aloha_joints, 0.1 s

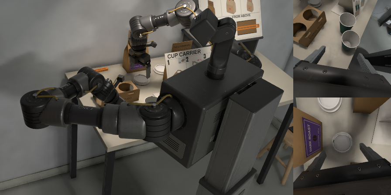R joints 102 15 -131 73 -68 16 58, 617 -274 73, -1 -21 -98, -100 2 0, 106. L joints 80 39 -86 132 -53 -7 -93, 389 55 136, -1 -65 -76, -100 2 0, 102. Torso joints 689. Base. Camera -492 1005 1191, 50 -62 -60, -71 -70 12
[1.405, 0.673, -1.504, 2.299, -0.923, -0.114, -1.629, 0.93, 1.786, 0.258, -2.281, 1.268, -1.187, 0.279, 1.009, 0.97, 0.689, 0.000, 0.000, 0.000]

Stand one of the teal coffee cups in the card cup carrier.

[1.388, 0.621, -1.513, 2.295, -0.924, -0.163, -1.606, 0.93, 1.763, 0.264, -2.286, 1.256, -1.171, 0.265, 1.001, 0.97, 0.689, 0.000, 0.000, 0.000]
